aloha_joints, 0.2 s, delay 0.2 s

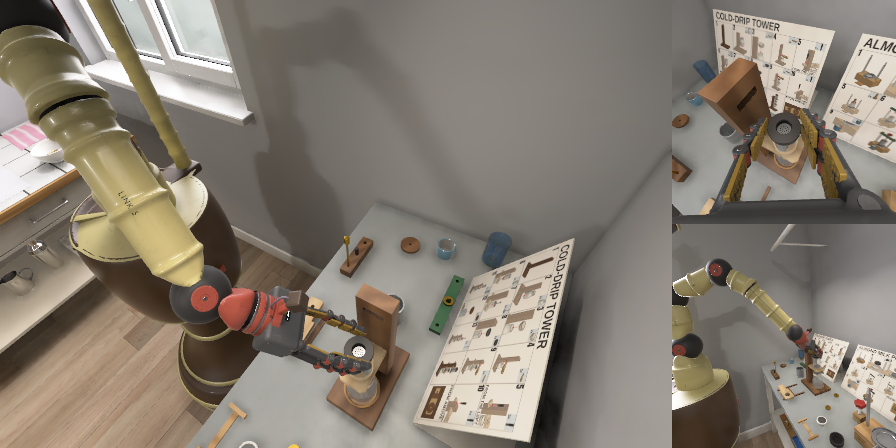R joints 20 -1 61 81 -91 -33 -123, 695 -76 253, 68 34 -65, 44 -90 -1, 52. Torso joints 258. Base. Camera 827 -278 838, -39 56 -74, 87 49 -8
[0.345, -0.025, 1.066, 1.414, -1.585, -0.583, -2.145, 0.39, 0.258, 0.000, 0.000, 0.000]

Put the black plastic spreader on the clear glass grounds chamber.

[0.345, -0.023, 1.073, 1.410, -1.579, -0.583, -2.153, 0.33, 0.258, 0.000, 0.000, 0.000]
